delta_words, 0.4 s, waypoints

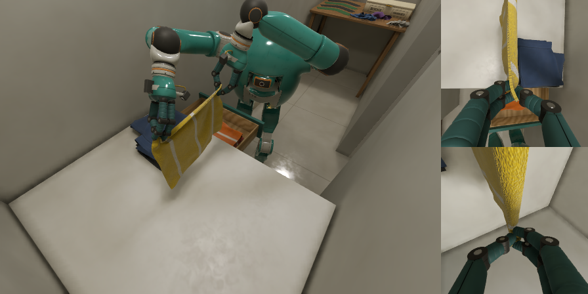R -157 386 371, -10 72 -69, 72 -43 -55, 0, tips 0 -6 146, 12 5 147, -12 1 146. L 7 386 584, -36 93 -9, -77 -23 60, 0, tips 0 6 146, 12 -5 147, -12 -5 147. Base. Camera 1490, 2 76 65, 100 -2 0

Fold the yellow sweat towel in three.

R left 1 near 1 tipaway 0t500528482i500476487m500480488 L away 1t500472482i500522488m500523487 B500500500
